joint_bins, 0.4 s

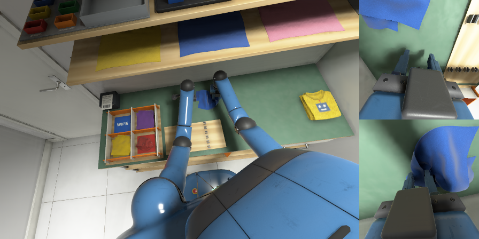R joints -11 46 50 0 -96 -158, 674 -97 27, 0 0 -100, 19 98 0, 30. L joints -13 36 75 0 -111 -87, 621 94 63, 0 0 -100, -99 17 0, 50. Torso joints 594. Base. Camera 112 103 1044, 39 6 -92, -10 -99 -11

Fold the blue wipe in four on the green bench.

126 131 122 128 131 130 33 128 128 128 128 128 128 135 128 128 128 128
